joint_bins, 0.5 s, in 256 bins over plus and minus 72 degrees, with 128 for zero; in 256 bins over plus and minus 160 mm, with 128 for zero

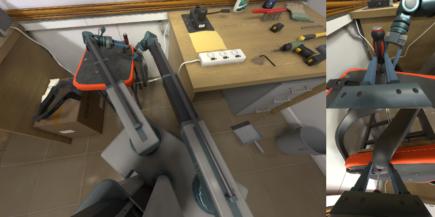R joints -54 233 238 36 -66 -65, 508 692 592, -21 64 -74, -94 -35 -4, 47. L joints 69 170 170 68 -105 84, 493 728 682, 74 -56 -36, -60 -80 0, 20. Torso joints 281. Camera 11 39 1211, 36 27 -89, 59 -81 0

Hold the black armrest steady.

128 128 128 128 128 128 121 127 139 139 126 116 122 0 128
